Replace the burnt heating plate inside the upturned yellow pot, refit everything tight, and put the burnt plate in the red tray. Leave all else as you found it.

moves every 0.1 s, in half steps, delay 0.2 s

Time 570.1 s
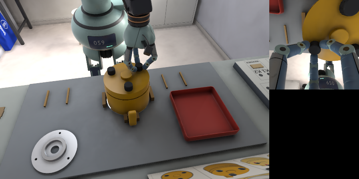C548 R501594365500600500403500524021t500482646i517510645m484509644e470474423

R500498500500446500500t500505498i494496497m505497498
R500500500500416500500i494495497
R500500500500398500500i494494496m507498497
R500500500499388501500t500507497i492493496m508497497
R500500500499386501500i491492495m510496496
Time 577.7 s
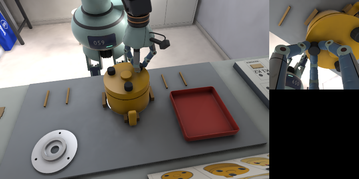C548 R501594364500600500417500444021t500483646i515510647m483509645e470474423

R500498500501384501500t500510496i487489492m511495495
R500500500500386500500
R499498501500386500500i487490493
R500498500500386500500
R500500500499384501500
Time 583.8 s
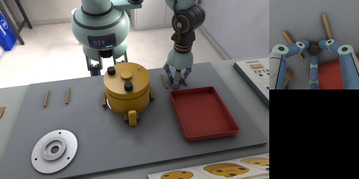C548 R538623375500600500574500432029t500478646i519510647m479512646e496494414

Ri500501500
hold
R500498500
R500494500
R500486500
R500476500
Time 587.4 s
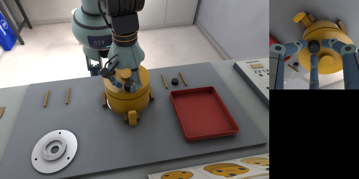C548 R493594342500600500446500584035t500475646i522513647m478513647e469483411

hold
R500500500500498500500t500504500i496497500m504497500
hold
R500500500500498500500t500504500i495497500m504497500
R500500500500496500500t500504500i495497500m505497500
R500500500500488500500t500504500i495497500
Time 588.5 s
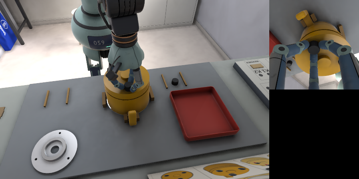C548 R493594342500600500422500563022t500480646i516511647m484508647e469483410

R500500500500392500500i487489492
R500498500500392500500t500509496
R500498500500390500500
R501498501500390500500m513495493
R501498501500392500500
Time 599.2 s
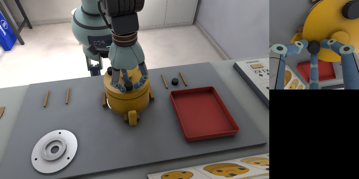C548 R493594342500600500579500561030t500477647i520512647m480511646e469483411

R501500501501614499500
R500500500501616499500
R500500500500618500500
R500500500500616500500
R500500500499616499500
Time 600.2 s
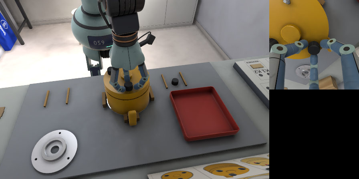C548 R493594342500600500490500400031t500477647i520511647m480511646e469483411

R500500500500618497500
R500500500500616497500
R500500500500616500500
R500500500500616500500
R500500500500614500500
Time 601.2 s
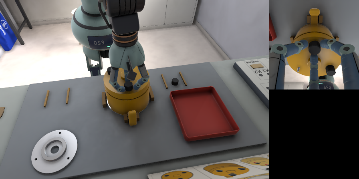C548 R493594342500600500409500542031t500477647i520511647m480511646e469483411

hold
Rt500505500i495497500m504498500
R500500500500498500500
Rt500505500i495497500m504498500
R500500500500496500500t500505500i499500499m504498500
R500500500500488500500t500502499i495497498m503498499
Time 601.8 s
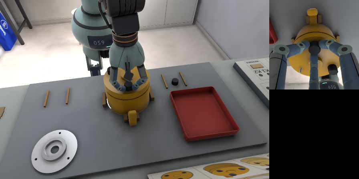C548 R493594342500600500409500541023t500481647i517510648m482510647e469483411

R500502500500476500500t500506497i490494495m508496496
R500502500500446500500t500507496i488492494m510495495
R500500500500416500500
R500500500500398500500t500507496m510496495
R500498500500388500500t500509496i488491494m511495494
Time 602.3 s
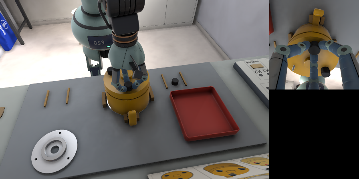C548 R493594342500600500400500491021t500482646i516510647m484509646e469483411

R501498501500384500500t500510496i487491493m513494494
R501498501500384500500t500510495i487490492m513494493
R500498500500384500500
R500498500500386500500
R500498500500384500500i487490493
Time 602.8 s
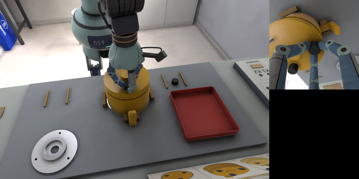C548 R493594342500600500452500412020t500483646i515510646m484509646e469483411

R501498501499384501500
R501498501499386501500
R500498500500384500500
R500498500501384501500
R500498500500382503500
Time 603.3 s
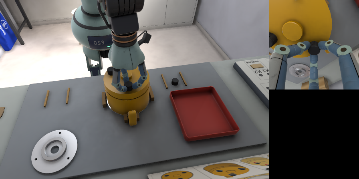C548 R493594342501600500556499417020t500482646i515509646m484508646e469483411

R501498501499384501500
R501498501500386500500i488490493m513495494
R500498500500384500500
R500498500499384501500
R500498500499386501500
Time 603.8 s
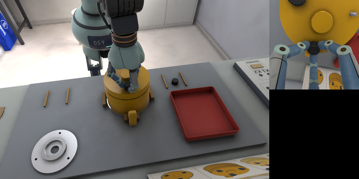C548 R493594342501600500597499525020t500482646i515509646m484508646e469483411

R500498500499386501500
R500498500499384501500
R501498499499386501500
R501498499499390501500
R500498500499404501500
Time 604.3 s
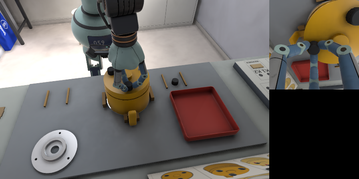C548 R493594342500600500533500594020t500482646i516509646m485509646e469483411

R500498500500442500500
R501498499500480500500
Rt500509496i490491494m509495495
Rt500508497i491492495m508495496
Rt500507497i493493496m506496497
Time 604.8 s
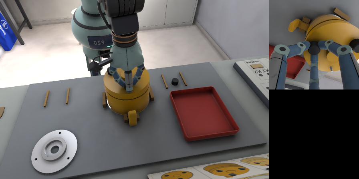C548 R493594342500600500487500599020t500482646i516509647m485509646e469483411

R500498500500502500500t500502499i497498499m502499499
R500498500500504500500t500499500i501500500m499500500
R500498500500508500500t500497500i502501500m498501500
R500500500499516499500t500497500i502501500m498501500
R500500500499548499500
R500500500501582499500
R500500500501604499500i502501500m499501500
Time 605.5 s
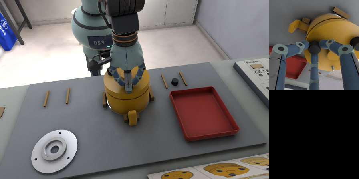C548 R493594342500600500499500600026t500478646i519510647m482511646e469483411

R500500500500612500500t500499500m498501500
R500500500500614500500
R500500500501616499500
R500500500501616499500
R500500500501614499500
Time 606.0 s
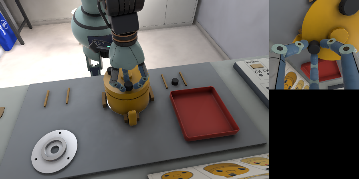C548 R493594342500600500585500553030t500477646i520511647m480512646e469483411

R500500500501616499500
R499500501500618500500
R500500500500616500500
R500500500501614499500
R500500500501614499500
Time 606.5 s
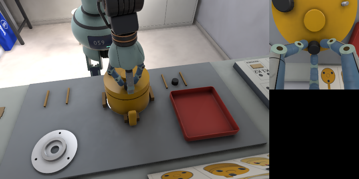C548 R493594342500600500585500448030t500477646i521511647m480512646e469483411

R500500500500616500500
R500500500500618500500
R500500500500618497500
R500500500500616497500
R500500500500618500500
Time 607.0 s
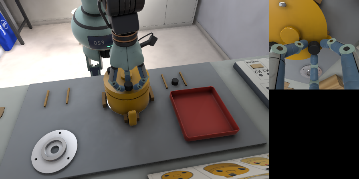C548 R493594342500600500492500400030t500477646i521511647m480512646e469483411

R500500500500618500500
R500500500501616499500
R500498500501616499500
R500500500500614500500
R500500500500608500500
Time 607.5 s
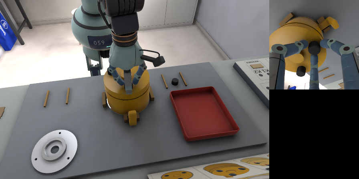C548 R493594342500600500407500464030t500477646i521511647m480512646e469483411

R501500501500596500500
R500500500500560500500
R500500500
hold
hold
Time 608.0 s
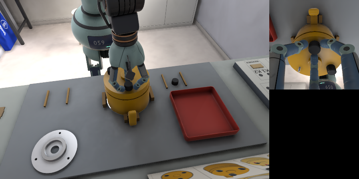C548 R493594342500600500409500541030t500477646i521511647m480512646e469483411

Rt500504500i494498499m503498500
R500500500500498500500
R500500500500496500500t500504501i495498500m503498501
R500500500500496500500t500505500i501500500m503498500
R500500500500490500500t500500499i501500500m504498500
R500502500500476500500t500503499i496498499m502499499
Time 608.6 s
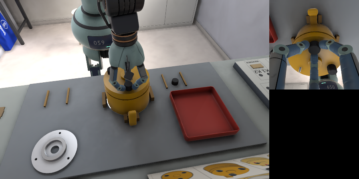C548 R493594342500600500408500539024t500481647i517510647m483510647e469483411

R500502500500446500500t500506498i491495497m506496497
R500500500500416500500t500507498
R500500500499396501500t500507497i492494496m508496496
R499500501499388501500t500508496i492493495m510496495
R499500501500386500500t500509496i491492495m511495495
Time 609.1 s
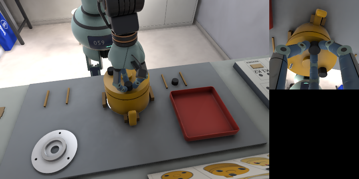C548 R493594342500600500401500490021t500482647i515510647m483509647e469483411

R500500500500384500500t500510496i489491494m512494494
R500498500499386501500t500510495i488491493m513493493
R500498500499386501500t500511495i487491493m514493493
R500498500501386501500
R499498499501384501500i488490493
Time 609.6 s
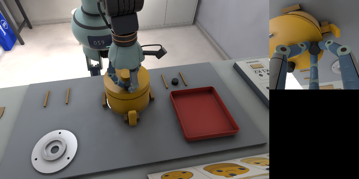C548 R493594342500600499463500407020t500483646i515510647m484509646e469483411

R501498499499384501500
R501498499499386501500
R501498499499386501500
R501498499500384500500
R501498499500386500500
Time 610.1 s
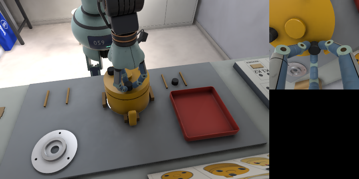C548 R493594342500600500574500433020t500482646i515509647m484509646e469483411

R503498500499386501500
R503498500499384501500
R503498500500384500500
R501498501500386500500
R501498501500384500500
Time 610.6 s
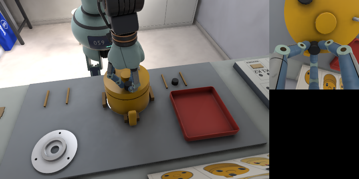C548 R493594342500600500597500524020t500482646i516509647m484508646e469483411

R501498501499384501500
R501498501499388501500
R501498501500392500500
R501498501500404500500
R501498501500442500500
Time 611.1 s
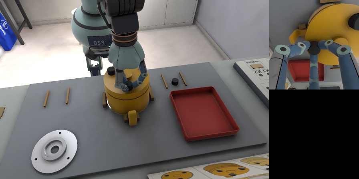C548 R493594342500600500514500599020t500482646i516509647m484508646e469483411

hold
hold
R501500501500500500500
Rt500508496i490493494m510495495
R500498503500502500500t500503499i497497499m503498499
R501498501501504499500t500499500i501501500m499501500
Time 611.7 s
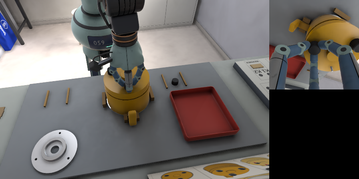C548 R493594342500600500488500599020t500482646i516509647m484508646e469483411

R500500500501506499500t500497500i503502500m497502500
R500500500500516500500t500496500i503502500m496502500
R500500500500548500500
R500500500500582500500i502502500
R500500500500604500500m499501500
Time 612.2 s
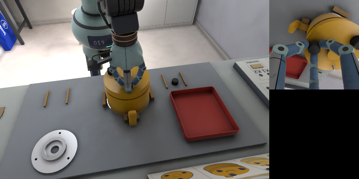C548 R493594342500600500515500599029t500477647i520511647m480511646e469483411

R500498500501614499500
R500498500501616499500
R500500500500614500500
R500500500500616500500
R500500500501616499500
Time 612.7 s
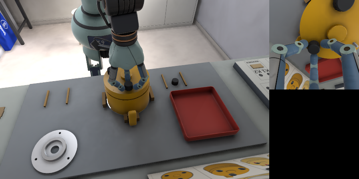C548 R493593342500600500590500543031t500477647i521512647m480511646e469483411

R500500500501616499500
R500500500500616500500
R500500500500616500500
R500500500499616499500
R499500499500616497500
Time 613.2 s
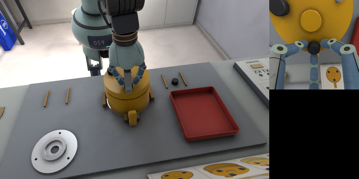C548 R493593342500600500571500430031t500477647i521512647m480511646e469483411

R500500500501616499500
R500500500501618499500
R500500500500618500500
R500500500500616500500
R500500500501616499500
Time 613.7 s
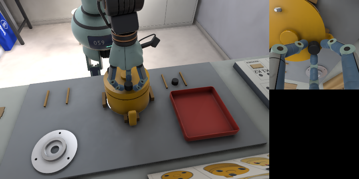C548 R493593342500600500469500405031t500477647i521512647m480511646e469483411

R500500500500616497500
R500500500500616500500
R500500500500616500500
R500500500500616500500
R500500500500610500500
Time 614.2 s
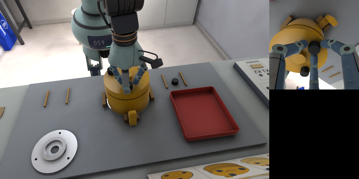C548 R493594342500600500403500474031t500477647i521512647m480511646e469483411

R500500500500596500500
R500500500500558500500
R500500500500518500500
hold
hold
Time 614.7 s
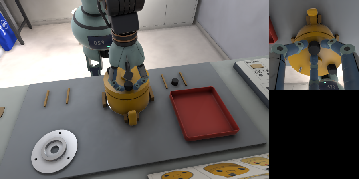C548 R493594342500600500409500541031t500477647i521512647m480511646e469483411

Rt500506500i495497500m504498500
R500500500500498500500
Rt500506500i495497500m504498500
R500500500500496500500t500501500i495497500m504498500
R500500500500488500500t500504498i496497498m504498498
R500502500500476500500t500508496i491495495m509495496
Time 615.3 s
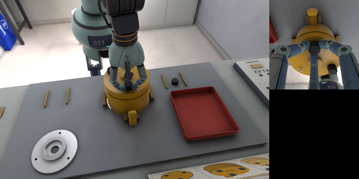C548 R493593342500600500408500540023t500481648i517510648m483510647e469483411

R500502500500446500500t500512494i486492491m513493492
R500500500500416500500m514493492
R500498500500396500500t500511495i487491493m514493493
R500498500500388500500
R500498500499386501500
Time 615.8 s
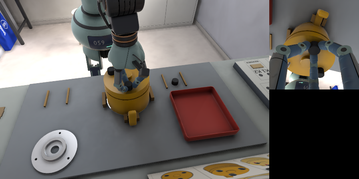C548 R493594342500600500405500470020t500483646i515509646m483509646e469483411

R500498500499384501500
R500498500500384500500
R500498500500386500500
R500498500500384500500
R500498500500384500500
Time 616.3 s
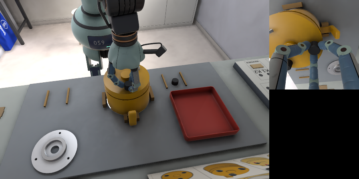C548 R493594342500600500483500401020t500483646i515509646m483509646e469483411

R501498499500384500500
R501498499499386501500
R500498500499386501500
R500498500499384501500
R501498499500384500500
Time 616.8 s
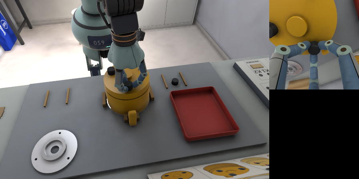C548 R493594342500600500581500441020t500483646i515509646m483508646e469483411

R501498499500384500500i488491493m514495493
R501498499499384501500
R500498500499386501500
R501498501499384501500
R501498501499384501500
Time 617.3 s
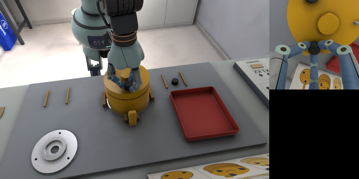C548 R493594342501600500594500535020t500483646i516509646m484509646e468483411

R500498500499384501500
R500500500500384503500
R500500500501392501500i486492492m512493494
R500498500500406500500
R500494500500444500500
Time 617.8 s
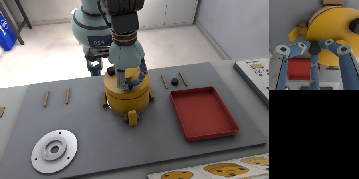C548 R493593342500600500505500600020t500483646i516508646m485509646e469483411

R500492500500480500500
R500494500
hold
hold
hold
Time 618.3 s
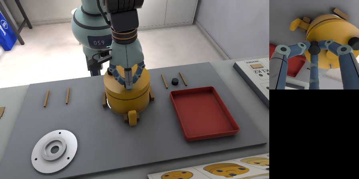C548 R493592342500600500488500599020t500483646i516508646m485509646e468482411

Ri486493493m511492494
hold
R500496500
R500490500
R500480500
R503476500500504500500
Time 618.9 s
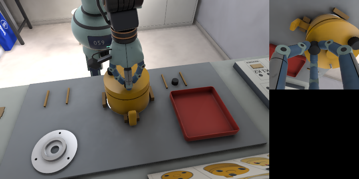C548 R493591342500600500488500599020t500483646i516509646m484508646e468482412

R510482493500526500500
R519492482500552500500
R531506471500576500500
R539518466500594500500
R542528463501602499500
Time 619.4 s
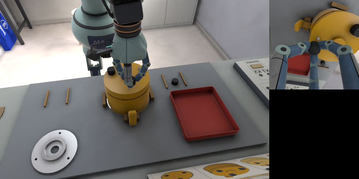C548 R497588339500600500524500597020t500483646i516509646m484508646e470483410

R545536463500602497500
R542540463499600499500
R541542465500602500500
R539544466500602500500
R539548466499602499500
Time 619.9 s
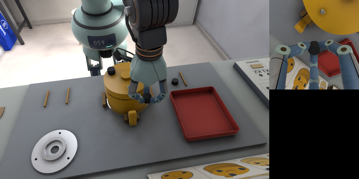C548 R509598329500600500594500535020t500483646i516509646m484508646e478498401

R535552470499602499500
R532554473499602499500
R526554478499602499500
R518552484499598499500i486492492m512494494
R510546490499586499500
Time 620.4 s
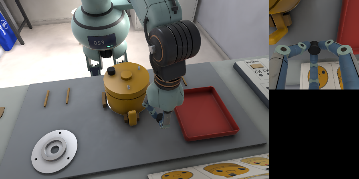C548 R519613321500600500576500435020t500483646i516509646m484508646e484515393

R506536495499566499500
R503526497499536499500
R500522500
R500516500500502500500
R500510500
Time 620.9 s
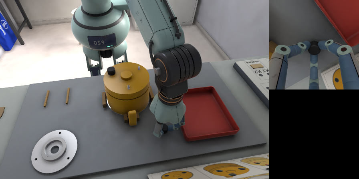C548 R520622320500600500544500410020t500483646i516509646m484509646e486522391

hold
hold
hold
Rt500506498i493496497m506497498
Rt500499500i499500500m501500500
Rt500498500i502501500m498501500
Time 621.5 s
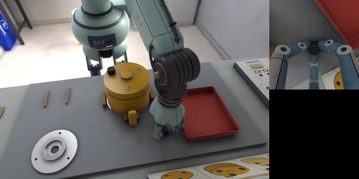C548 R520623320500600500543500410020t500483647i516509646m484509646e486523391

Rt500496500i503502500m497502500
Rt500493500i505503500m495503500
Ri505503500m495503500
Ri503502500m498502500
Rt500499500m499501500
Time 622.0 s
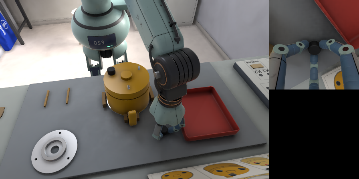C548 R520623320500600500543500410033t500475647i521512647m479512646e486523391

hold
R500498500
R500496500
R500490500
R500482500
R500470500
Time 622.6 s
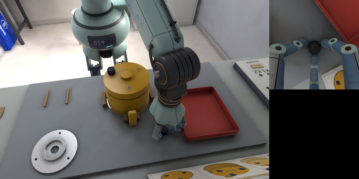C548 R520621320500600500543500410035t500474647i522513647m478513646e486523391

R499458501500516500500
R496446504500542500500
R488432511501572499500
R475422523501596499500
R463418537500608500500
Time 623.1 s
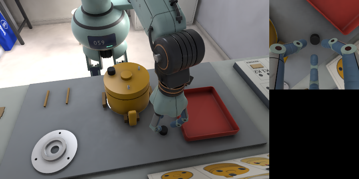C548 R519609321500600500514500401035t500474647i522513647m478513646e484514394

R452426551501610499500
R441436560501612499500
R434450564503612500500
R430462568503614500500
R427472574503614500500
